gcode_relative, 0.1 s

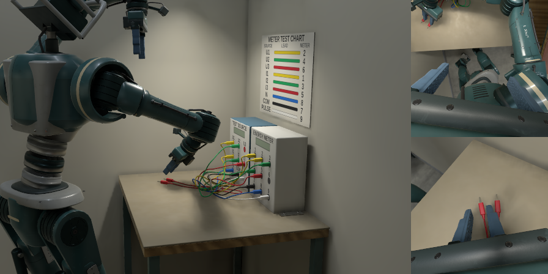R 493 -31 59, -14 64 -76, 98 21 -1, 26. L 256 -132 507, -8 -12 -99, -76 -63 14, 110. Base. Camera -770 -1243 520, 76 62 -19, 63 -77 1

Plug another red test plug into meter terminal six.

T1 G91 G1 X-0.1 Y1.5 Z-6.3
